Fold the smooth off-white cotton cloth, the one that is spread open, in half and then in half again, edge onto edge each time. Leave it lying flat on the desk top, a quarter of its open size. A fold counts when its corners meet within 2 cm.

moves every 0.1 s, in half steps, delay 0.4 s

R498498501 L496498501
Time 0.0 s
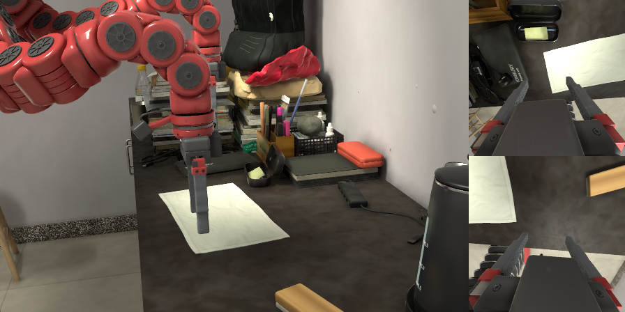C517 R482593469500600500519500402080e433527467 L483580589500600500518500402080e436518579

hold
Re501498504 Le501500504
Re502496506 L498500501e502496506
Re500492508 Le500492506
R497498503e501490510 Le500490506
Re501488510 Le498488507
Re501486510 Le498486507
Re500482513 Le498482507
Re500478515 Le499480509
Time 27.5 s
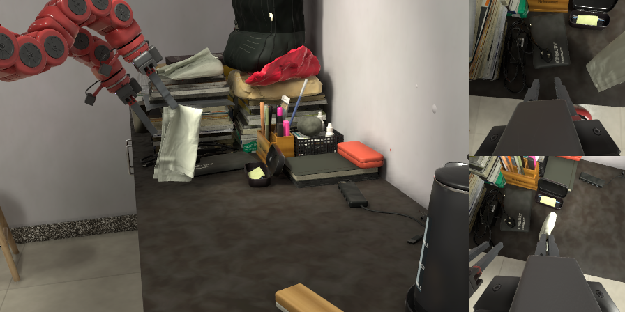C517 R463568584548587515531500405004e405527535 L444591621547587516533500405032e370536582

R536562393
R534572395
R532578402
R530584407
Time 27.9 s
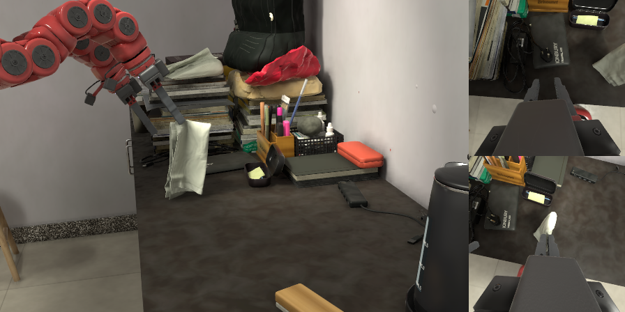C517 R468575569547587516532500405004e404531523 L444591621547587516533500405032e370536582

R528588409
R529588411
R529590411
R528584414
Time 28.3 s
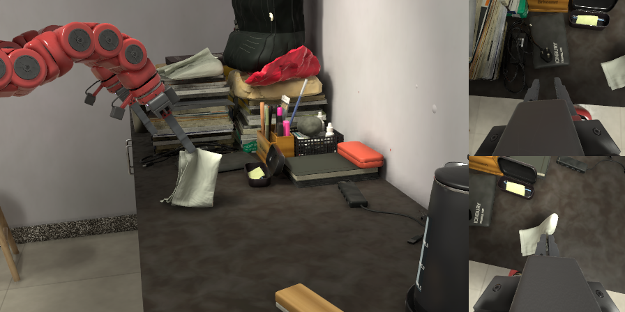C517 R474588550547587516532500405004e403534509 L444591621547587516533500405032e370536582

R524576423
R518556442
R513538460
R505518482
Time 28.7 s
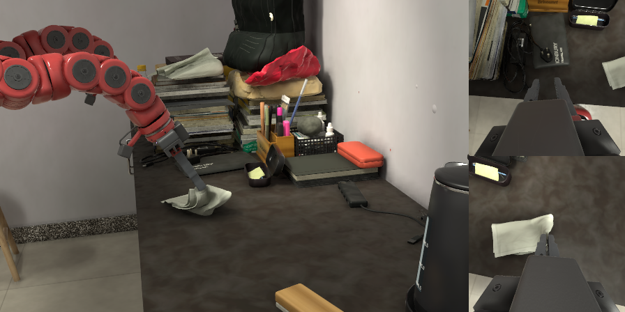C517 R480604534547587516532500405004e404538500 L444591621547587516533500405032e370536582

hold
hold
hold
hold
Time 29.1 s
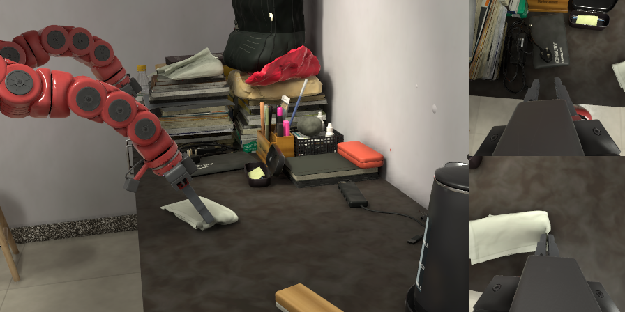C517 R483615523547587516531500405004e407540495 L444591620547587516533500405032e370536582

hold
R501498502
hold
R499496503
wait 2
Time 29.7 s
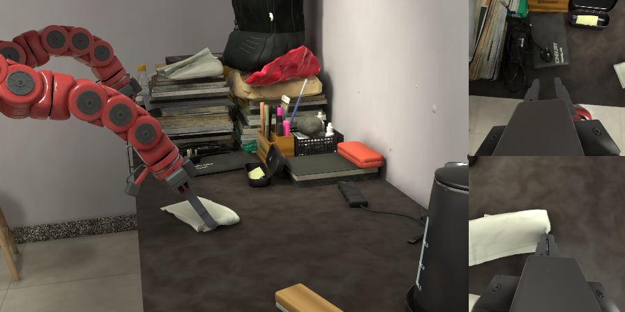C517 R484616522548586516532500405004e407540495 L444591620547587516533500405032e370536582

hold
R499498498500500500511 L500500492500504500500
R501498497500500500523 L501500483500510500500
R501498496 L506502465500520500500
R501498496500500500528 L509504449500528500500
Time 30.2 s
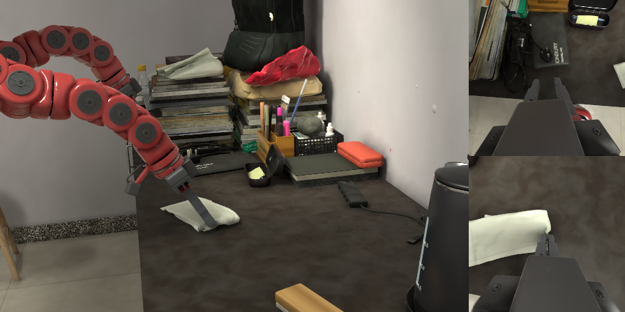C517 R484616522548586516532500405004e407540495 L444591620547587516533500405032e370536582

R500498494 L513506433500536500500
R500494494 L513508427500540500500
R500484494 L514510422500542500500
R501468491 L515512422499542498500
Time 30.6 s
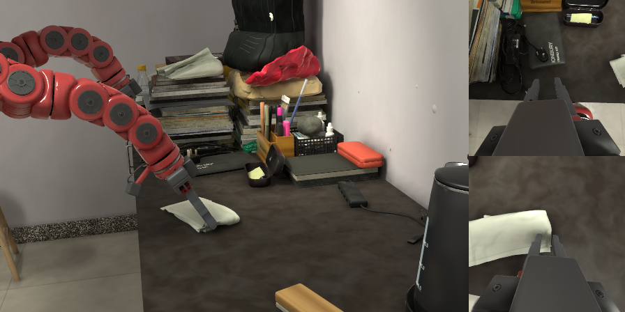C517 R484616522548586516532500405029e407540495 L444591617548587513526500403032e369536582

R506440479 L517512421497542499500
R513416462500500500509 L517514421498544501500
R517406440500500500500 L517516421498544501500
R524406421500500500518 L518518423500544500500
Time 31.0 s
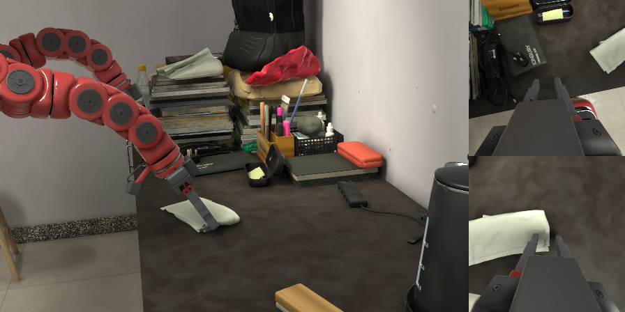C517 R484615521547587516532500405035e407540494 L447593604550587502502501400032e367537583

R526416402 L520516424499542498500
R531424392500498500510 L521518426499542498500
R532438381e520450429 L521522426498542501500
R530450375500500500511e520456435 L522524428498544501500
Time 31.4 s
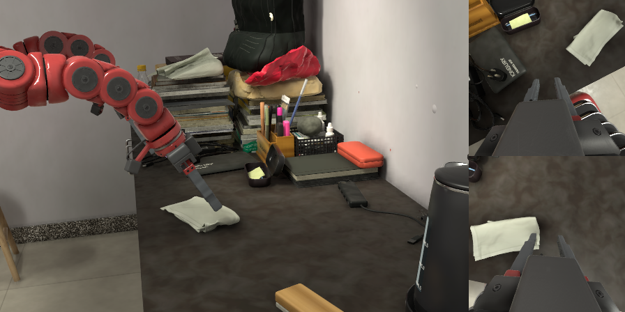C517 R486601514548587516531500405051e408534487 L450596590548587488476500403032e368538586

R528460374e519462442 L524524430500544500500
R528466374499502498503 L525528432500542500500
R526476377499500498500 L525532433500542500500
R522484388 L527534437499542498500
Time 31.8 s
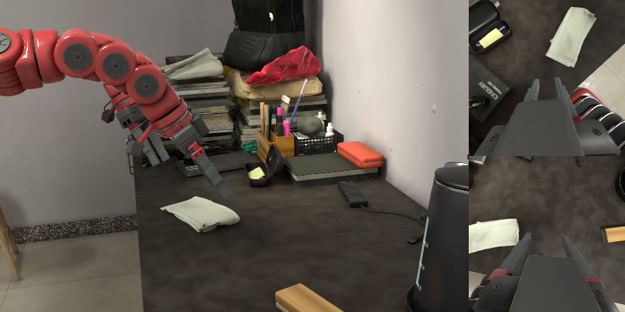C517 R492589495547587516532500405072e410525475 L454600577544587476452500412032e373540588

R517490413 L528534443499540498500
R509496443 L522534451500536500500
R505496469 L518526465500526500500
L510516478500518500500
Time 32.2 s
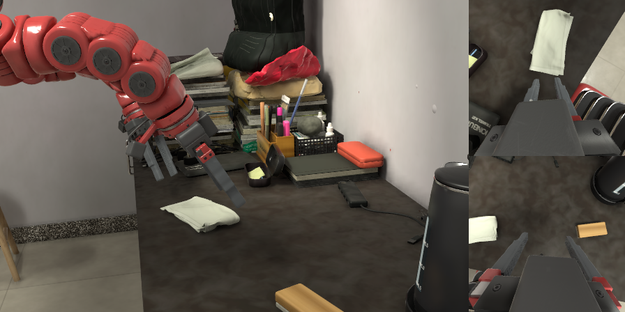C517 R496584473547586516532501405080e414520466 L459606565536587466431500427032e383541589

L505508490
hold
hold
hold
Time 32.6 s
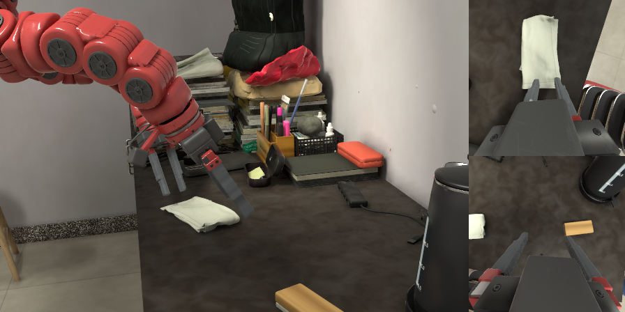C517 R499583463548586517532500405080e417518462 L463612556529587459418500443032e394542590

L498498501
L498502501
L498506501500502500500
L499510503
L499510503
L497510503498500501500
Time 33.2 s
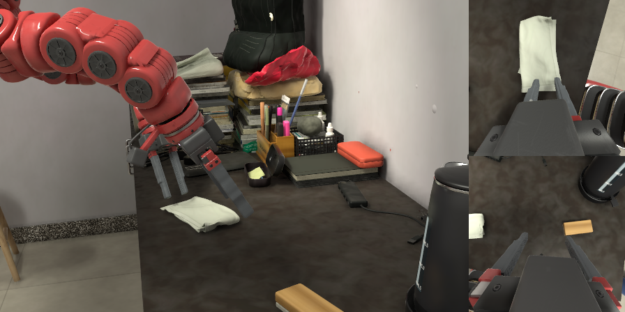C517 R498583462548586516532500405080e417518462 L463612556528587459417500445032e396541589

L497510503
L497510503
L499510503
L501510502
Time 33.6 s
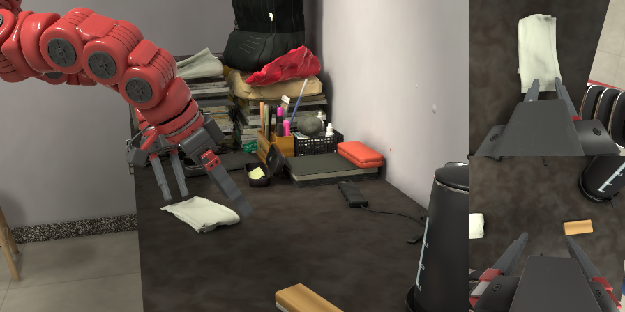C517 R498583462548586516532500405080e417518462 L464614556527587458416500445032e397542590

L501510502
L500510500
L498512501
L498514501499500498497
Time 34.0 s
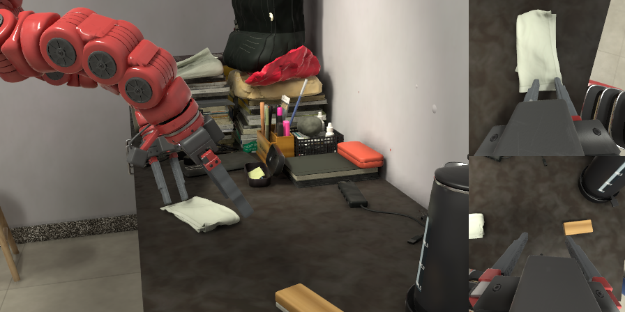C517 R498583462548586516532500405080e417518462 L463616556527587458416499445032e397542590

L498498501500500500500
hold
L498498501
hold
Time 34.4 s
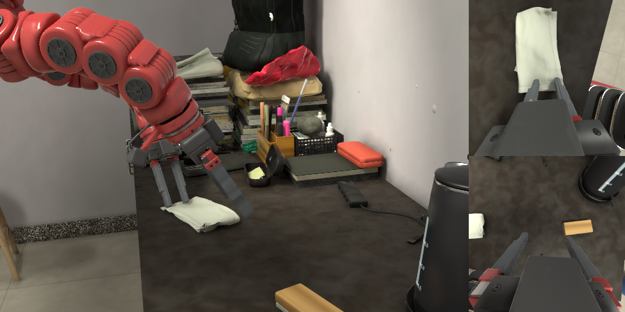C517 R498583462548586516532500405080e417518462 L464618556527586458416499445032e398542590

hold
hold
hold
L498502501
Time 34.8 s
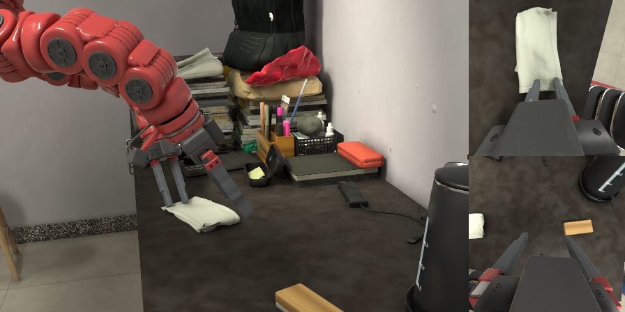C517 R499584462548586516532500405080e417518462 L464618556527586458416499445029e398542590

L501502502500500500494
L501502504
L504502505500500500491
L506502506
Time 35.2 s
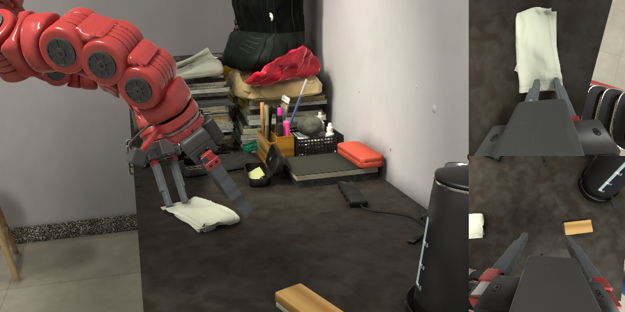C517 R498583462548586516532500405080e417518462 L463618556527586458416499445029e398542590

L506502506500500500495
L507502508
L506502506500500500495
L504502507502500499495
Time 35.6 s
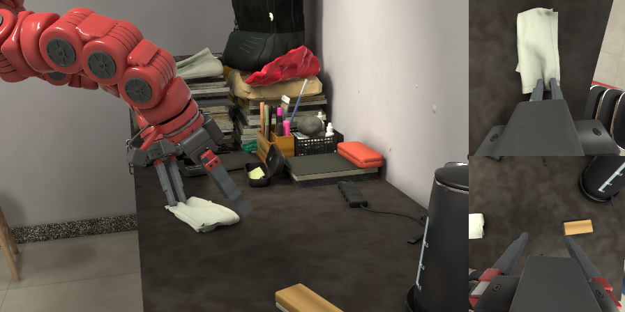C517 R498583462548586516532500405080e417518462 L464618556527586457416499445015e398542590

L504502507
hold
hold
L497502503500500500490
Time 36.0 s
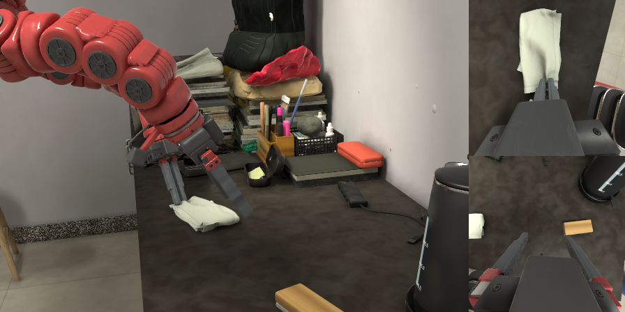C517 R498583462548586516532500405080e417518462 L466618557527586457416499445005e400542591

hold
hold
L498490501
L499478498
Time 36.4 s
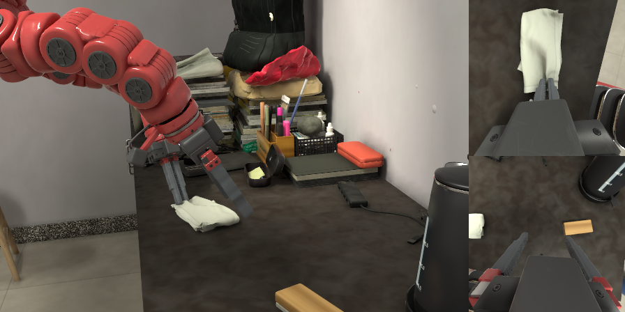C517 R498583462548586516532500405080e417518462 L466618557527586458416500445003e401542591

L505454490
L509432481
L515412468
L523402459
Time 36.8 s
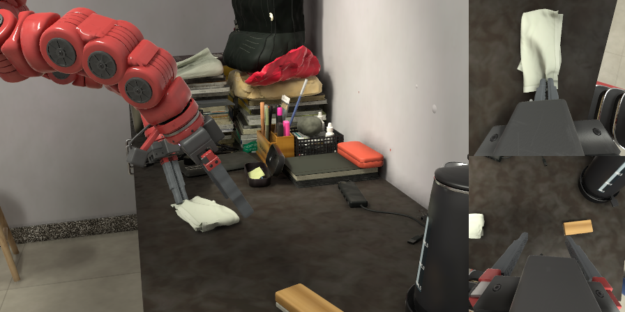C517 R498583462548586516532500405080e417518462 L466617558527586458416500446003e400542591

L529406453
L529420453
L526442463
L516462472
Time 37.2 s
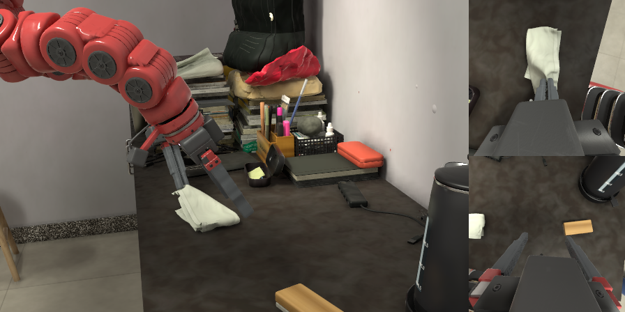C517 R498583462548586516532500405080e417518462 L468606554528586458416500445003e400540589

L506482486
hold
hold
L496498501
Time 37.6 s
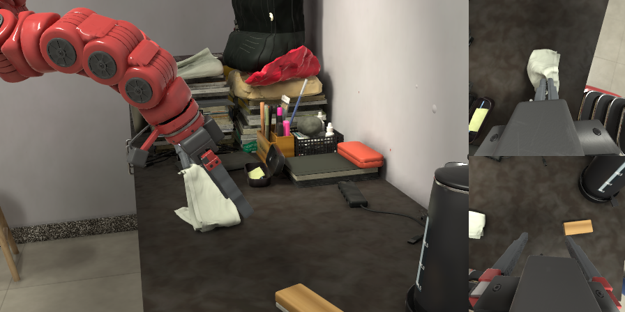C517 R499583462548586516532500405080e417518462 L473593546528586458416500445003e405534584

hold
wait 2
L500502506
L502506512
L505516522
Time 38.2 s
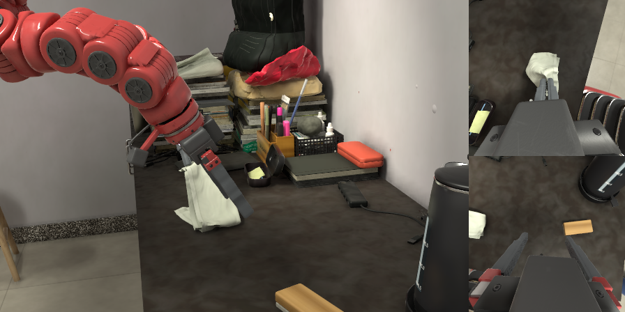C517 R498583462548586516532500405080e417518462 L474592545527586458416500445003e406533583

L508524531
L511534541
L514538546
L510544547
L503548543
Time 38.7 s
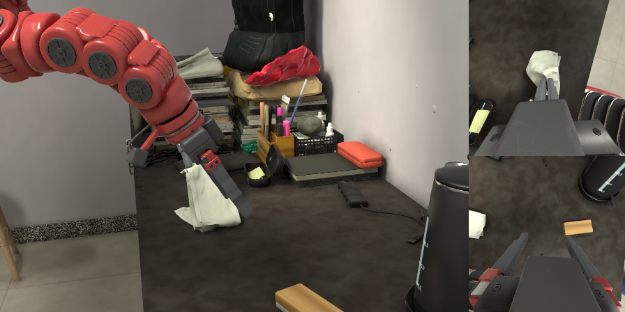C517 R498583462548586516532500405080e417518462 L474594547527586458416500445003e406534584

L489548531
L477550520
L466548506
L459548496
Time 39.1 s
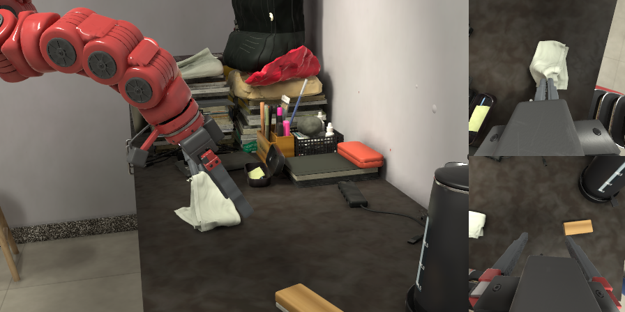C517 R498583462548586516532500405080e417518462 L477601554527586457416500446003e409535588

L459544490
L462538487
L469528489
L479518492
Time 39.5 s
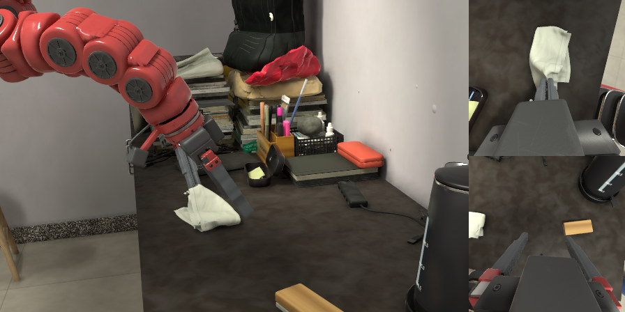C517 R498583462548586516532500405080e417518462 L473610557527586458416500446003e407538591

L489510497
hold
hold
hold
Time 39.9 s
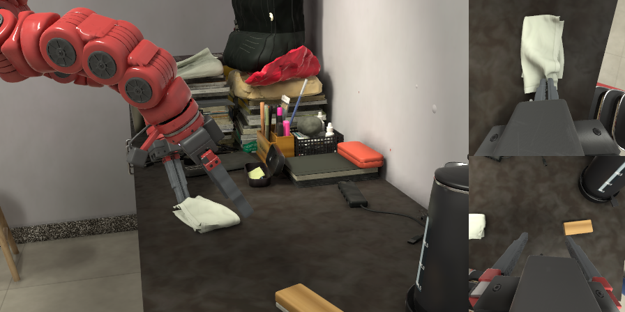C517 R498583462548586516532500405080e417518462 L467617555527586458416500445003e402541590

L496498499500500500510
L492498496500500500515
L490498495
L490498495500500500522
L491498497
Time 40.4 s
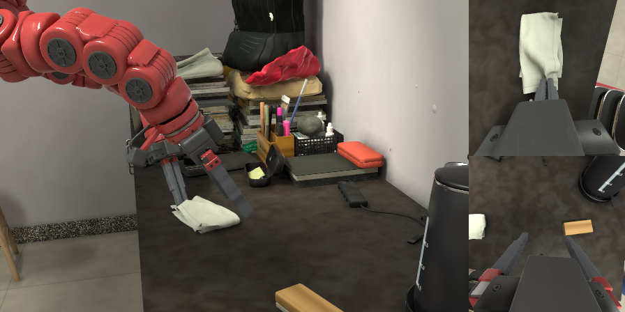C517 R498583462548586516532500405080e417518462 L467618555528586458416500445003e401542589

L491498497500500500506
L491498497
L492498496
L495498497
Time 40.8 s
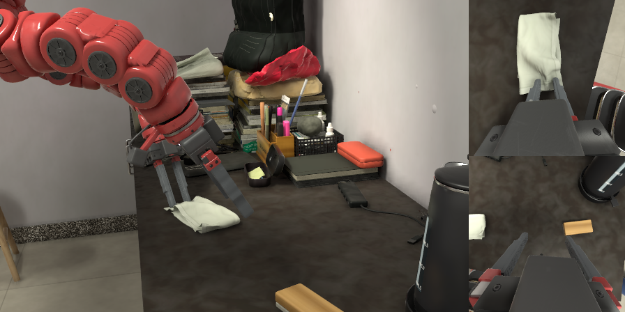C517 R498583462548586516532500405080e417518462 L465618554527586458416500445025e399542589

hold
L498494501503500503500
L498490501508500506500
L497484503513500508500
